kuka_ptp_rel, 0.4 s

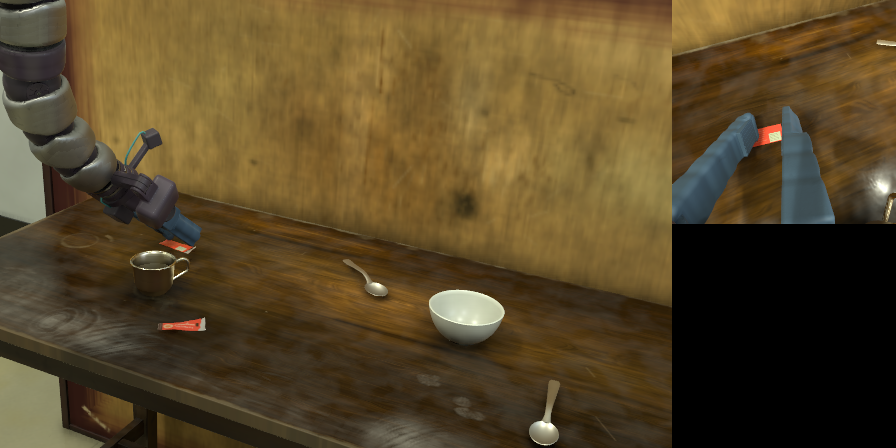R joints -69 23 21 25 17 -15 152, 548 466 31, 69 31 -66, 50 -86 11, 36. Torso joints 206. Camera 306 -834 592, 34 86 -37, 94 -34 6

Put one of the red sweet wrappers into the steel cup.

PTP_REL {A1 -0.71, A2 0.66, A3 0.10, A4 -0.50, A5 -1.04, A6 0.18, A7 1.92}
